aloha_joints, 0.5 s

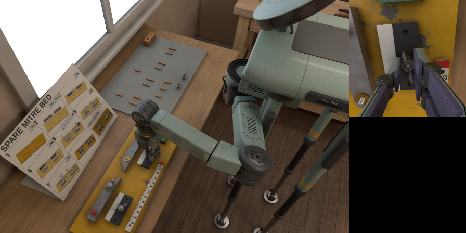R joints -115 98 77 121 77 97 86, 466 321 57, 0 0 -100, -100 7 0, 15. Torso joints 596. Base. Camera 160 802 1007, 24 -57 -79, -92 -40 1
[-2.003, 1.704, 1.344, 2.113, 1.336, 1.693, 1.501, 0.13, 0.596, 0.000, 0.000, 0.000]

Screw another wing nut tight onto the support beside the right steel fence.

[-1.996, 1.682, 1.329, 2.111, 1.347, 1.716, 1.750, 0.07, 0.596, 0.000, 0.000, 0.000]
